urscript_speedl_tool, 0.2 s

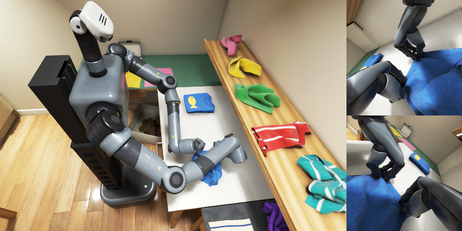R 295 890 457, 0 100 1, -22 -1 98, 0, tips 12 41 122, 24 48 124, 6 54 126, -13 47 121. L 189 897 465, 1 100 0, -64 1 -77, 3, tips 17 -38 123, 24 -58 125, 6 -56 125, -13 -49 121. Base. Camera 1721, 4 77 64, 100 -5 0

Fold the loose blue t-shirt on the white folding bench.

speedl(in_tool([0.008, 0.002, -0.018, -0.04, -0.01, 0.00]), a=5) # right
rq_move(255) # right
set_thumb([0.000, 0.000, 0.000]) # right
set_index([0.000, 0.000, 0.000]) # right
set_middle([0.000, 0.000, 0.000]) # right
set_ring([0.000, 0.000, 0.000]) # right
speedl(in_tool([-0.010, -0.002, -0.015, 0.06, -0.01, -0.01]), a=5) # left
rq_move(255) # left
set_thumb([0.000, 0.000, 0.000]) # left
set_index([0.000, 0.000, 0.000]) # left
set_middle([0.000, 0.000, 0.000]) # left
set_ring([0.000, 0.000, 0.000]) # left
set_base([0.000, 0.000, 0.00])
